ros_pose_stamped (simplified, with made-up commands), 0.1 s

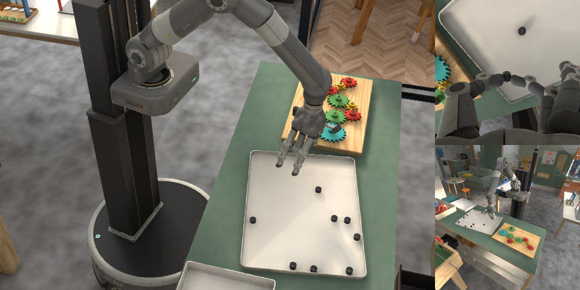R 601 64 107, -1 -4 -100, -21 -98 4, 12, tips 0 -19 158, 30 109 169, 0 16 160, -30 109 169. Base. Camera 950 -1252 1350, -34 66 -67, 89 46 0
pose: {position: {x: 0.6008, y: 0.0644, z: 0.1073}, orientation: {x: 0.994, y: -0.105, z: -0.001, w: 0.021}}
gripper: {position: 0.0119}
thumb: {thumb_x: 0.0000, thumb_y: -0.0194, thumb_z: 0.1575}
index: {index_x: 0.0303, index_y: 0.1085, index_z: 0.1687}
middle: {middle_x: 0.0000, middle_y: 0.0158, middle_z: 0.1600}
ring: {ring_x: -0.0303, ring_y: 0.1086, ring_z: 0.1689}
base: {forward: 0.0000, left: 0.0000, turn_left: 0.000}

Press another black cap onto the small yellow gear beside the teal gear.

pose: {position: {x: 0.5901, y: 0.1183, z: 0.1071}, orientation: {x: 0.994, y: -0.105, z: -0.002, w: 0.020}}
gripper: {position: 0.0000}
thumb: {thumb_x: 0.0000, thumb_y: -0.0171, thumb_z: 0.1562}
index: {index_x: 0.0303, index_y: 0.1092, index_z: 0.1685}
middle: {middle_x: 0.0000, middle_y: 0.0111, middle_z: 0.1579}
ring: {ring_x: -0.0303, ring_y: 0.1091, ring_z: 0.1687}
base: {forward: 0.0001, left: 0.0000, turn_left: 0.000}
